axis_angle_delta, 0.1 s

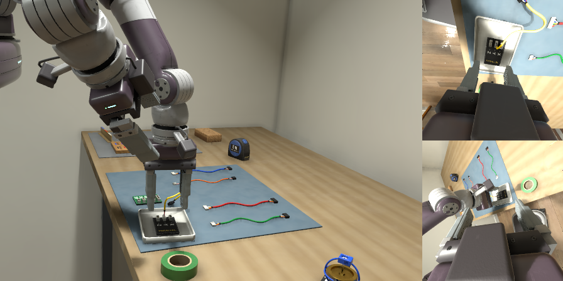R 408 -254 246, 46 54 -70, -4 -78 -62, 94. L 456 -131 66, 1 -1 -100, 100 5 0, 54. Camera 377 -860 387, 20 95 -25, 98 -19 7

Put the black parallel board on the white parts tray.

right rotation: -0.94 -0.23 0.26 0.2
left position: -0.6 0.0 4.6; rotation: 0.64 0.77 -0.03 0.4; gripper: 9.2
